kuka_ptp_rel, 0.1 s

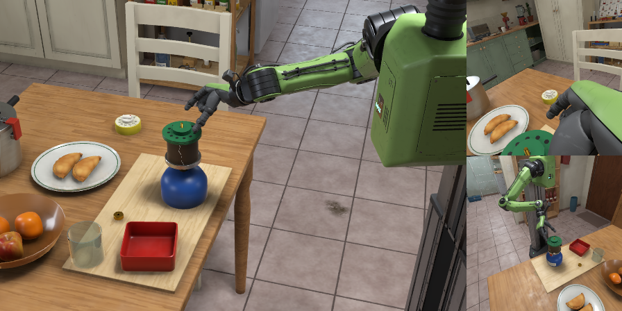R joints -16 54 126 -74 130, 467 -410 255, 70 12 -71, 17 -99 0, 64, tips 15 -7 124, 15 99 125, 6 44 74, -10 41 66. Torso joints 788. Base. Camera 483 984 1086, -7 -82 -56, -100 8 1

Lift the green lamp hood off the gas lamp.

PTP_REL {A1 1.03, A2 -1.85, A3 -1.82, A4 2.00, A5 -2.62}
GRIP(44.7)
SET_thumb({thumb_x 0.1, thumb_y 1.3, thumb_z 0.0})
SET_index({index_x 0.0, index_y -2.2, index_z 0.0})
